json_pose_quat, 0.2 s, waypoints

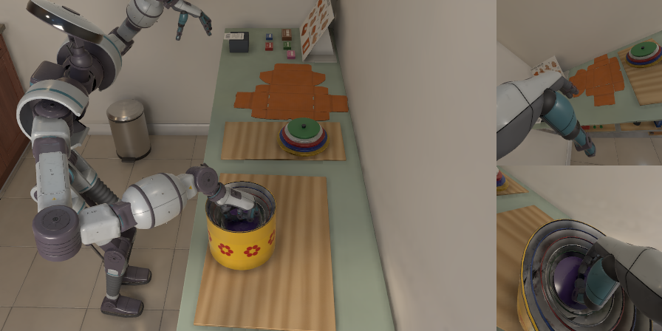R 680 -352 128, 2 0 -100, 100 6 2, 5, tips 24 39 133, 27 71 135, 9 56 78. L 404 555 370, 0 0 -100, -92 -38 0, 119, tips 21 14 152, 30 -130 154, 6 -130 154. Base. Camera 796 -1473 1373, -6 75 -66, 100 6 -2
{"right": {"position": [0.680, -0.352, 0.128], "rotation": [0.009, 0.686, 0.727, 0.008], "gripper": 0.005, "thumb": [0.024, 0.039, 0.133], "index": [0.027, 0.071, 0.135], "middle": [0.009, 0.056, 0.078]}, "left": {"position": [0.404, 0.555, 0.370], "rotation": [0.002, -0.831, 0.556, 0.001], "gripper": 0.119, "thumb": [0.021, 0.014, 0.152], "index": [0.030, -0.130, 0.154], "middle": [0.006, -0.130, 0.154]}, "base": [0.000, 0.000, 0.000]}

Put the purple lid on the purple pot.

{"right": {"position": [0.680, -0.352, 0.123], "rotation": [0.006, 0.686, 0.727, 0.011], "gripper": 0.000, "thumb": [0.026, 0.050, 0.129], "index": [0.029, 0.061, 0.130]}, "left": {"rotation": [0.003, -0.828, 0.560, 0.000]}}
